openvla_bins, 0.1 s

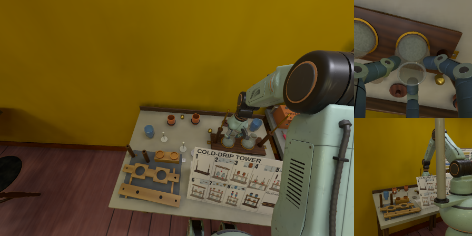R 293 88 780, 1 62 78, -92 -30 25, 34, tips 0 -27 146, 22 12 146, -20 11 146. Base. Head 6 52. Camera 1516, 0 -61 -79

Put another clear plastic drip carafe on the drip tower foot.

128 128 128 128 128 128 33 128 128 128 128 128 128 128 128 128 128 128 128 128 128
